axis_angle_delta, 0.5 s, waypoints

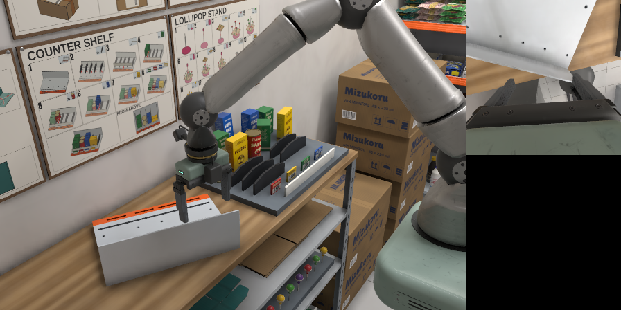R 489 284 146, 0 0 -100, -17 -99 0, 110. Base. Camera -77 885 688, 56 -69 -45, -79 -61 -3

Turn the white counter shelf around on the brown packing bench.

position: 0.0 -0.2 -5.9; rotation: -0.06 -0.99 -0.13 0.6
base: 0.0 0.0 0.0
